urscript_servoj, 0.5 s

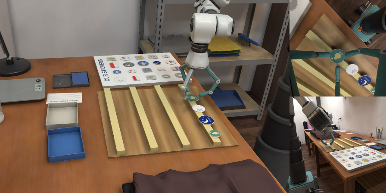R joints 25 45 -67 133 39 -97 -26, 332 -135 15, 0 0 -100, -20 98 0, 48, tips 0 -30 168, 26 15 167, -26 15 167. Torso joints 411. Base. Camera 820 834 636, -26 -83 -50, -96 27 6
servoj([0.4337, 0.7866, -1.1721, 2.3223, 0.6825, -1.6944, -0.4580])
rq_move(186)
set_thumb([0.000, -0.030, 0.168])
set_index([0.026, 0.015, 0.167])
set_middle([-0.026, 0.015, 0.167])
set_torso([0.411])
set_base([0.000, 0.000, 0.0000])

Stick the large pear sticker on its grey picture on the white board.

servoj([0.4203, 0.7850, -1.1840, 2.2911, 0.6596, -1.6625, -0.4712])
rq_move(185)
set_base([0.000, 0.000, 0.0003])
